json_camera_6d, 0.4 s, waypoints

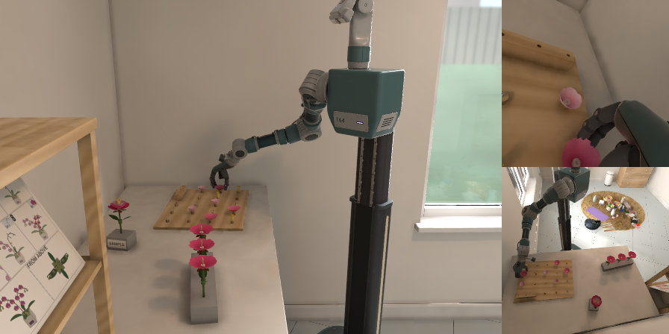R -144 91 2124, -1 96 27, -80 -17 57, 47, tips 15 16 124, 24 78 125, 7 78 125, -10 40 61, -21 40 55. Base. Camera 727, 0 -96 -28
{"arm": {"position": [-0.144, 0.091, 2.124], "rotation": [-0.598, 0.213, -0.773, -0.802, -0.168, 0.574], "gripper": 0.047, "thumb": [0.015, 0.016, 0.124], "index": [0.024, 0.078, 0.125], "middle": [0.007, 0.078, 0.125], "ring": [-0.010, 0.040, 0.061], "little": [-0.021, 0.040, 0.055]}, "base": [0.000, 0.000, 0.000]}

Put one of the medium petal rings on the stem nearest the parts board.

{"arm": {"position": [-0.144, 0.068, 2.112], "rotation": [-0.598, 0.212, -0.773, -0.802, -0.168, 0.574], "gripper": 0.033, "thumb": [0.016, 0.024, 0.123], "index": [0.023, 0.073, 0.125], "middle": [0.007, 0.074, 0.124], "ring": [-0.010, 0.041, 0.057], "little": [-0.021, 0.041, 0.052]}, "base": [0.000, 0.000, 0.001]}
